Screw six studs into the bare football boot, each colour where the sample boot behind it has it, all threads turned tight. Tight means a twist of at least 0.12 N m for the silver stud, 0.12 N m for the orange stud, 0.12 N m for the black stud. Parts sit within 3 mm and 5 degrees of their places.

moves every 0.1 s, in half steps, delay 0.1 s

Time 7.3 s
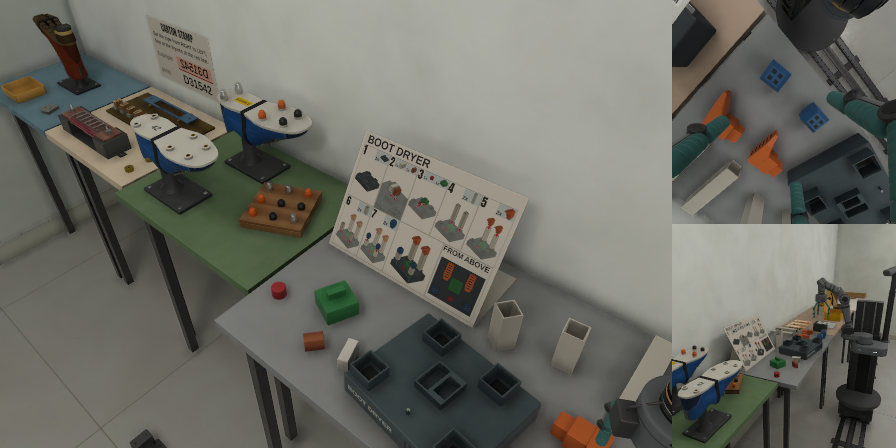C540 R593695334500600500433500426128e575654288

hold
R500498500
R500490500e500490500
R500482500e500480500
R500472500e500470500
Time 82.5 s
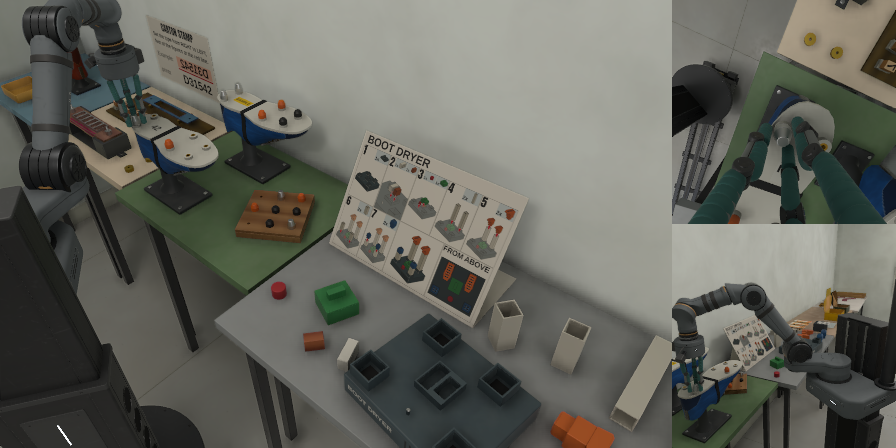C540 R348688592500600500450500587030e345603534

R502500500500392500500
R500500500498394500500
R498500500498394500500
R500500500500394500500
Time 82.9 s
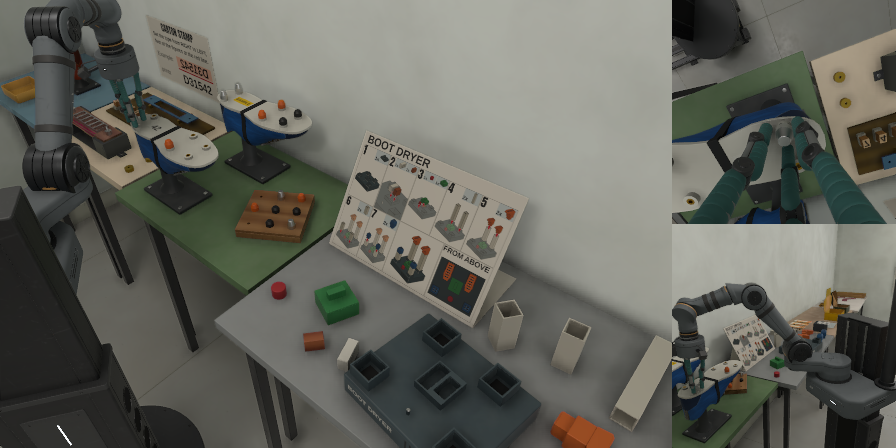C540 R348688592500600500403500525030e347603534

R502500500500394502500
R502500500498394500500
R500500500498394500500
R498500500500394500500
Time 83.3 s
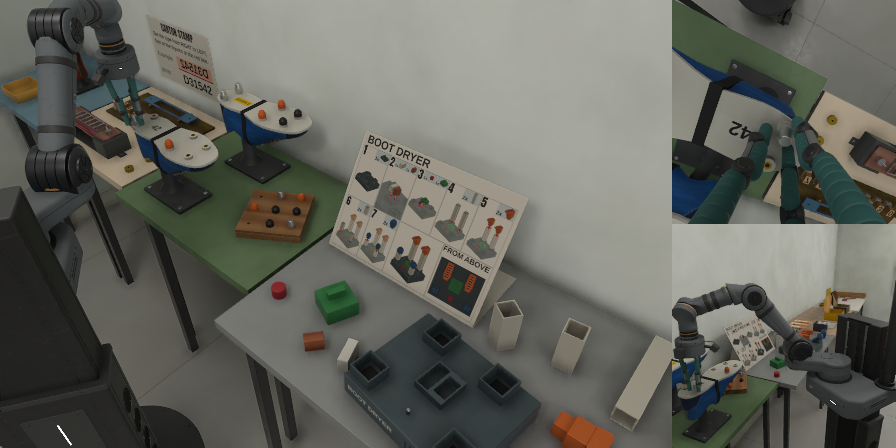C540 R348688592500600500415500447030e348604534

R500500500500394500500
R500500500498394500500
R500500500498400500486
R500502500500434500500
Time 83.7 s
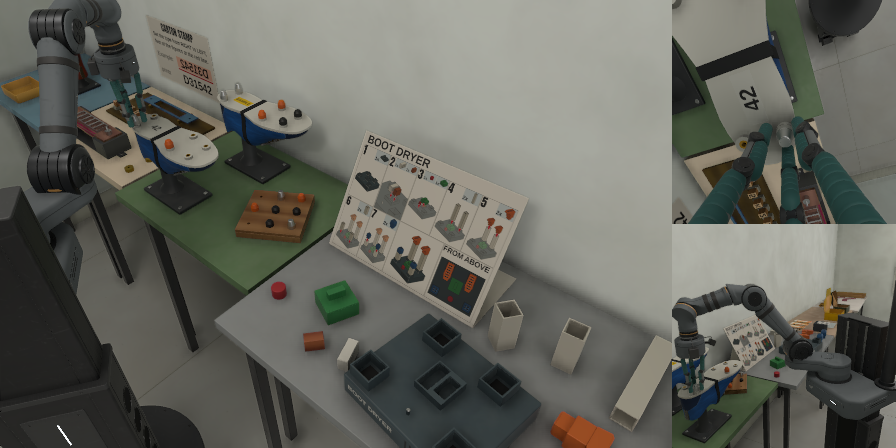C540 R348688592500600500478500402030e348604534

R500500500500472500500
R500500500500492500500
hold
R500500500500500500491
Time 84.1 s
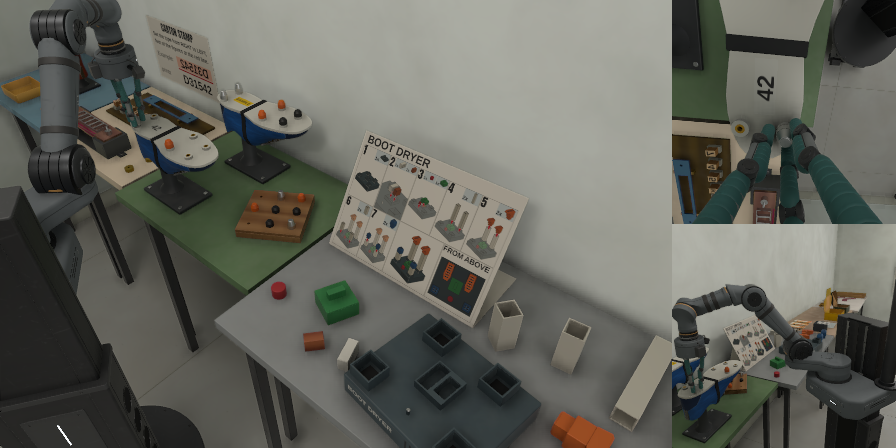C540 R348688592500600500509500400023e349605534

hold
R502500502500506500504
R502500502500536500500
R502500502500568500500e504502499
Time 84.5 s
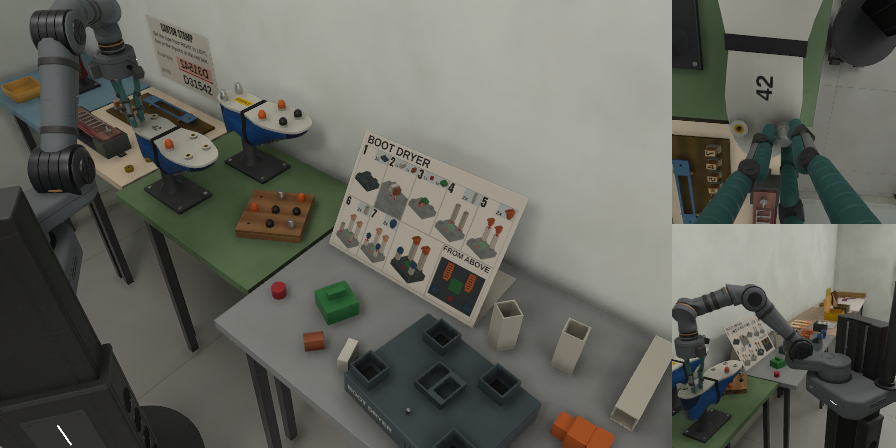C540 R348688592500600500508500400022e349605534

R502500502500590500500
R502500502500600500500
R502500502502604498500
R502500502502606498500
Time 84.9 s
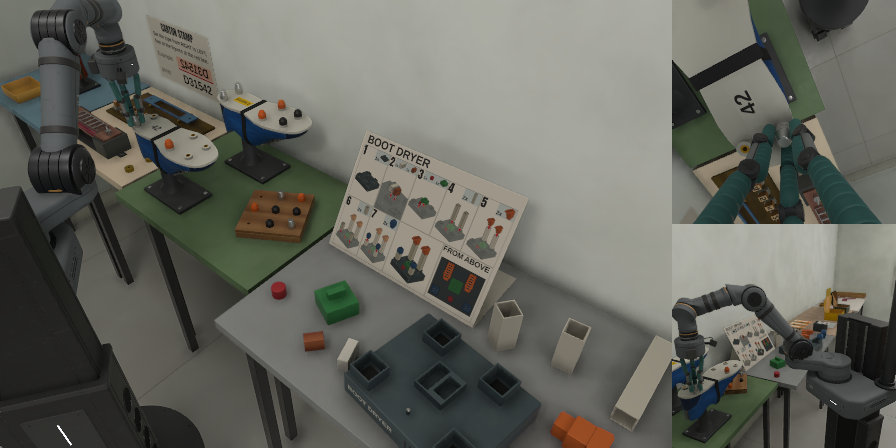C540 R348688592500600500450499414022e349605534

R502500502500606500500
R502500502502606500500
R502500502502606500500
R502500502500604500500
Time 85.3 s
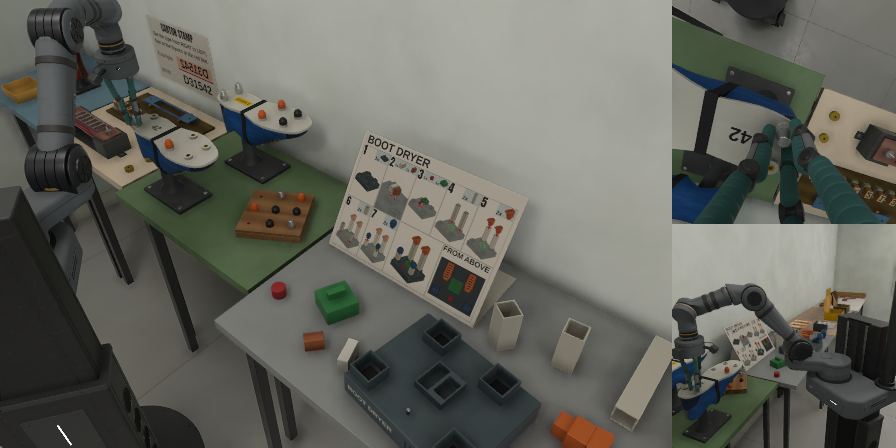C540 R348688592500600500403500476022e347604534

R502500502500604498500
R502500502502604498500e500498498
R502500502502604498500
R502500502502606500500
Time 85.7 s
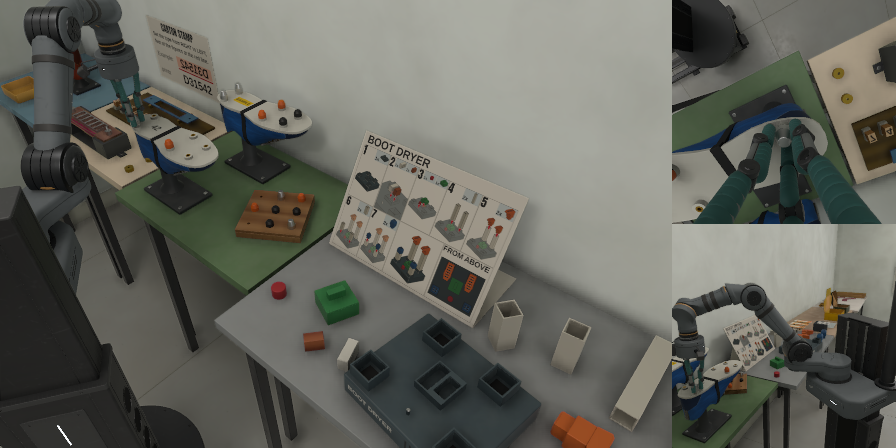C540 R348688592500600500414500551022e347603534

R502500502502606498500
R502500502500604498500
R502500502502604498500
R502500502502604498500
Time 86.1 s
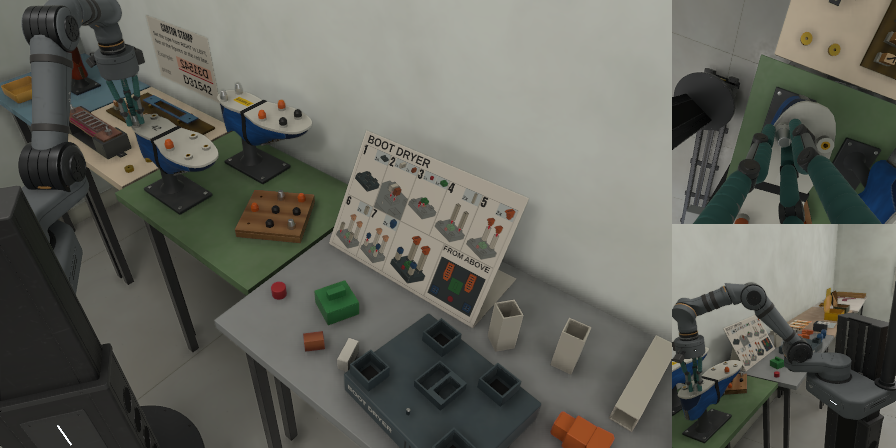C540 R348688592499600499475500597022e345603535

R502500502500604498500
R502500502500604498500
R502500502502604498500
R502500500502604498500
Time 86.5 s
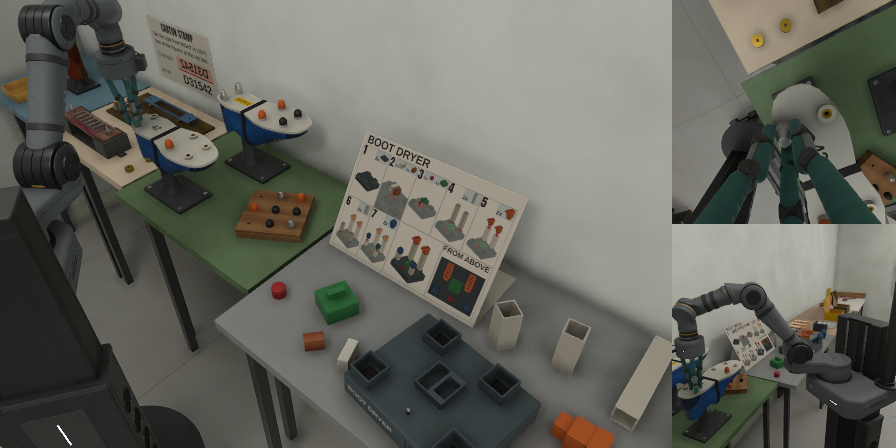C540 R348688592499600500551501586022e343602535

R502500500500606498500
R502500500500604498500
R502500500500590498500
R502500500500574498500
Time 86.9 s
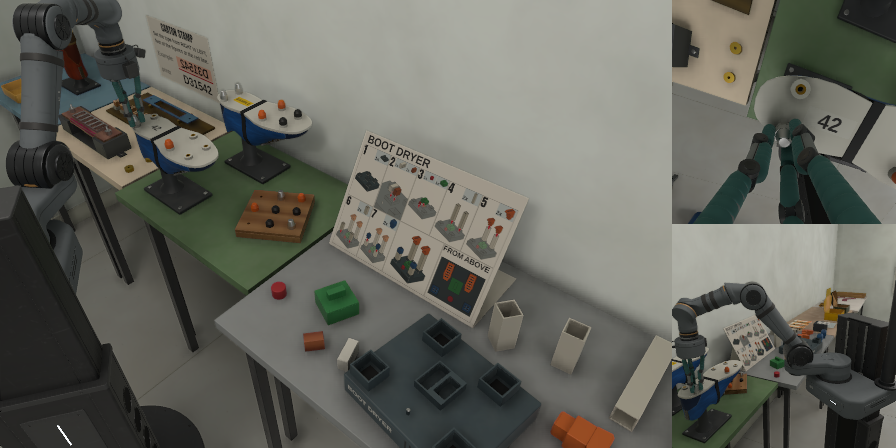C540 R348688592499600500597501525022e341602535

R502500500500554500500e502502500
R502500500500536500500
R502500500500518500500
hold
